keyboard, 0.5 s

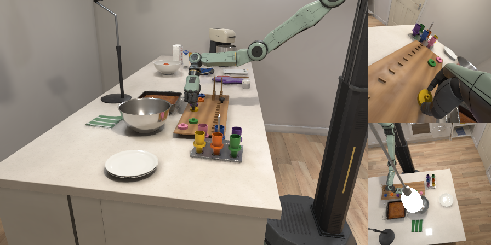R 58 528 1534, 0 100 0, -24 0 -97, 21, tips 20 28 149, 20 83 150, 8 52 90, -13 48 80. Base. Camera 588, 0 38 92, 100 0 0

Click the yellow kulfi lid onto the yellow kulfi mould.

> x21 thumb 0 10 -1 index 1 -12 -1
